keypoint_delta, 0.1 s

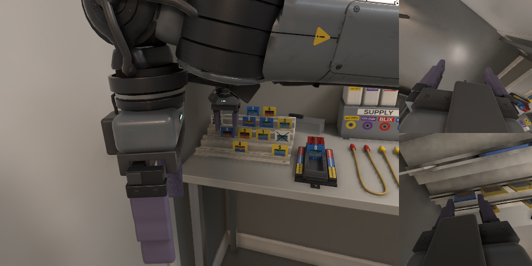R 80 316 920, 0 100 0, 93 0 -38, 56. L -48 176 240, 0 100 0, 2 0 100, 94. Base. Camera 397, -2 34 94, 100 6 0

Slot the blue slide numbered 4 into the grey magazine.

R500509500500500500500500500 L500500500
